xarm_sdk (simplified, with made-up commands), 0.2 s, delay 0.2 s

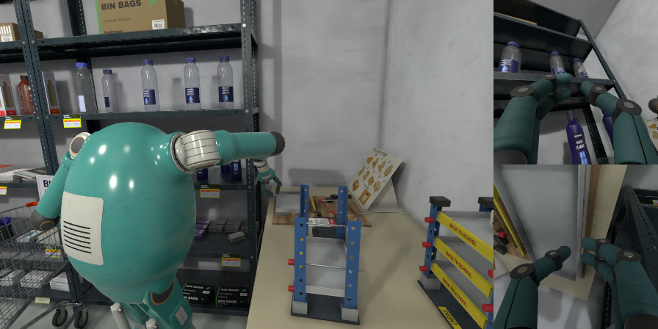R 649 -218 92, 36 -21 -91, -37 86 -35, 13, tips 0 -15 145, 12 15 147, -12 14 146. L 289 250 320, 50 -26 83, -5 -96 -27, 12, tips 0 15 145, 12 -14 147, -12 -14 146. Base. Camera -616 -726 539, 87 45 -21, 46 -89 -3
right.set_servo_cartesian([648.7, -217.5, 91.5, -159.2, 13.1, -151.5])
right.set_gripper_position(85)
right.move_thumb(0.0, -15.2, 145.2)
right.move_index(11.5, 14.6, 146.6)
right.move_middle(-11.5, 14.4, 146.5)
left.set_servo_cartesian([289.0, 249.5, 319.8, -18.0, -29.5, -174.0])
left.set_gripper_position(83)
left.move_thumb(0.0, 15.3, 145.2)
left.move_index(11.5, -14.2, 146.5)
left.move_middle(-11.5, -14.1, 146.3)
base.move(0.0, 0.0, 0.0)

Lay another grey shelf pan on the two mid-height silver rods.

right.set_servo_cartesian([676.7, -215.1, 83.9, -156.4, 13.7, -152.9])
right.set_gripper_position(87)
right.move_thumb(0.0, -15.4, 145.1)
right.move_index(11.5, 14.1, 145.9)
right.move_middle(-11.5, 14.4, 146.3)
left.set_servo_cartesian([288.8, 249.5, 320.0, -18.1, -29.5, -174.0])
left.set_gripper_position(84)
left.move_thumb(0.0, 15.4, 145.2)
left.move_index(11.5, -14.0, 146.5)
left.move_middle(-11.5, -14.3, 146.4)
